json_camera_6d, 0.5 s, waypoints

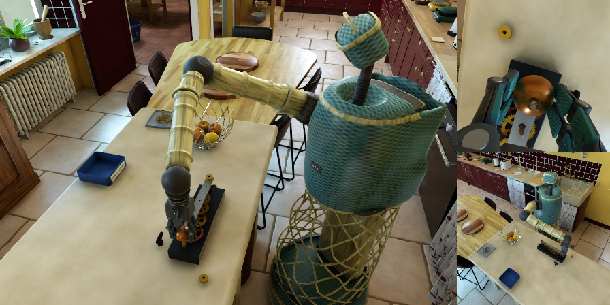R -153 266 1131, 0 79 61, -97 -15 20, 54. Base. Camera 1037, 0 -79 -61
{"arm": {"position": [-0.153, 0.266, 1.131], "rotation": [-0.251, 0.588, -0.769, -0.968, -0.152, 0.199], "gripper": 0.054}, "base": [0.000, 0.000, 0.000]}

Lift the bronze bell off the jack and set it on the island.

{"arm": {"position": [-0.153, 0.251, 1.119], "rotation": [-0.251, 0.588, -0.769, -0.968, -0.151, 0.200], "gripper": 0.045}, "base": [0.000, 0.000, 0.000]}
